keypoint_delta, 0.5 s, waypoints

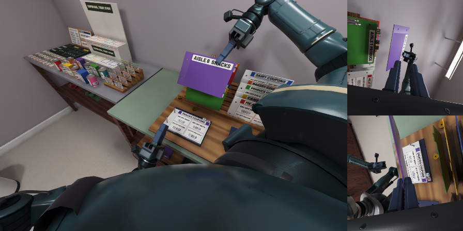R 180 207 467, -54 80 -25, 43 52 74, 2. L -37 377 269, 43 -50 75, -24 -87 -43, 18. Base. Head -35 49. Camera 514, 0 75 66, 100 0 0

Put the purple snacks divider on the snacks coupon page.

R457597438473441453465446439 L501499501500500500500500500
